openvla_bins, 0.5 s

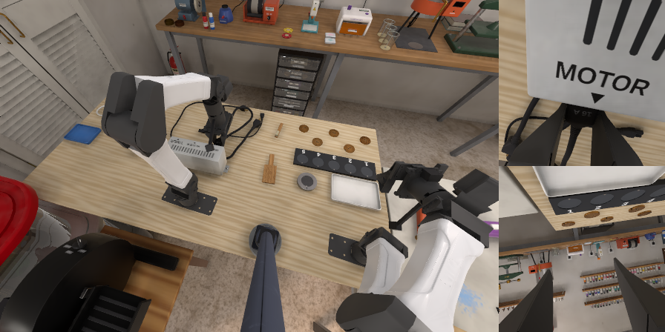R 443 39 560, 8 -53 84, -100 -6 6, 75. L -120 -90 716, 4 42 91, -97 -19 13, 32. Camera 629, 0 -51 -86

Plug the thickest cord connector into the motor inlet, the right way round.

128 128 128 128 128 128 255 128 132 127 126 127 129 75
